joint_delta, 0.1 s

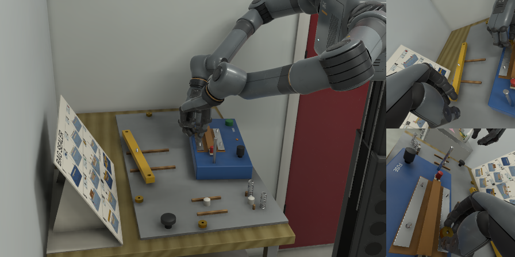R joints 44 61 -73 106 80 -34 -25, 502 -126 90, 0 -1 -100, 31 95 -1, 16, tips 16 30 123, 25 64 125, 6 62 124, -13 41 57. L joints 57 77 -84 125 42 -36 48, 521 150 207, -1 0 -100, -82 57 1, 12, tips 16 -33 124, 25 -61 125, 6 -61 124, -13 -40 67. Torso joints 850. Base. Camera 591 1430 840, -4 -90 -44, -100 3 3

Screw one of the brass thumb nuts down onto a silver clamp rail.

R406501539548199512848485t502511497i500494498m500496499r500501499 L500501500501499499501501t500500500i500500500m500500500r500500499 B500500500
